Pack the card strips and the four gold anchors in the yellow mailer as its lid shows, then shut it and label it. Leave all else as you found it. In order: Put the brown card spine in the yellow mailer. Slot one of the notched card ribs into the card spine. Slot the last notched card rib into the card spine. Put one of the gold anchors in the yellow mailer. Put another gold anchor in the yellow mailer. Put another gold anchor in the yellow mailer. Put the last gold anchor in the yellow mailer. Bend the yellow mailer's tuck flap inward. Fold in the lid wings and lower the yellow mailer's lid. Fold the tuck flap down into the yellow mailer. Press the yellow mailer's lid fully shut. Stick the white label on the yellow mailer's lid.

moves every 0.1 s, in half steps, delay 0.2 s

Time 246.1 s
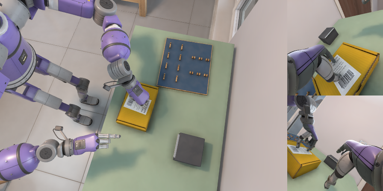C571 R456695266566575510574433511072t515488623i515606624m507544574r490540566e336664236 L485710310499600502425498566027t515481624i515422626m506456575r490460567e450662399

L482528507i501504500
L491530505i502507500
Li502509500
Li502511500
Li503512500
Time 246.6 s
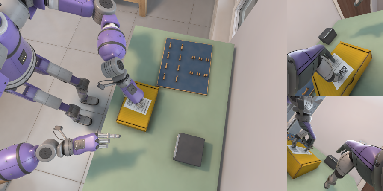C571 R456694267566574510574433511072t515488623i515606624m507544574r490540566e336664236 L480710311501600500424500566029t515481624i513418626m506456575r490460567e449664401

Lt500497500i503507500
L492526507504502505500t501488498i503513498m500500497r500500497
L491524505501502502500t501480495i503521496
L491522505499500498500t502477494i504524495m500500497r500500497
L498520504496500495500t503483496i502514497m500500497r500500497
L501516502t501513503i499488503m500500502r500500502
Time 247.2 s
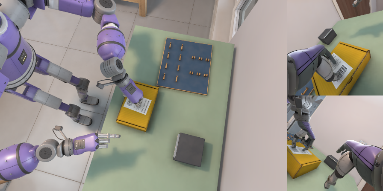C571 R456694267566574510574433511072t515488623i515606624m507544574r490540566e336664236 L479710311501600499425501566014t514474623i516434623m506456572r490460564e449665402

Lt499523505i497483504r500500503
Lt499528505i497480504m500501503
Lt499526504i497485502m500500502
Lt499525503i498490501
L497514505t499525502i500498500
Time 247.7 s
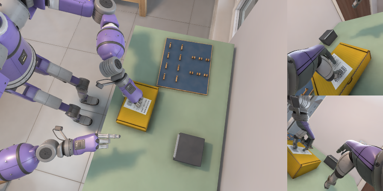C571 R456694266566574510574433511072t515488623i515606624m507544574r490540566e336664236 L480710311504600497425505566016t516472622i515425625m507457574r490460566e448666404

L497496508t499530500i501498500e504490507
L498474513500502500500t499535497i501494500e507480515
L502454530493508495500t500525496i501488500
L502446551491516492500t500506499i500485500
L502454570489520491500t500500501i501486500
